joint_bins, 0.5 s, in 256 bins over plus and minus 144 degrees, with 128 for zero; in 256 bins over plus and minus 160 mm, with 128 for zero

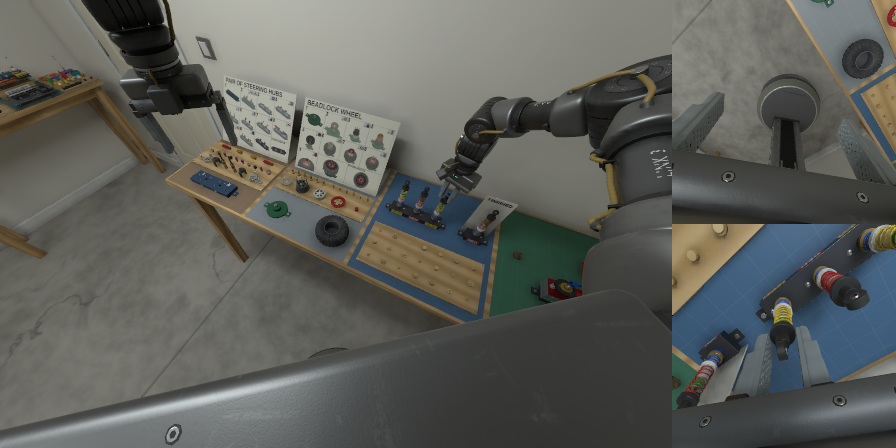R joints 101 44 -138 75 -52 18 -173, 561 -491 148, 0 0 -100, 90 44 0, 24. L joints 129 16 -116 87 -78 38 157, 550 169 460, 0 0 -100, 0 -100 0, 110. Torso joints 903. Base. Camera 122 -14 723, 57 -11 -81, -20 -98 0

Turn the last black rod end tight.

128 128 128 128 128 128 129 17 128 128 128 128 128 128 128 255 128 128 128 128
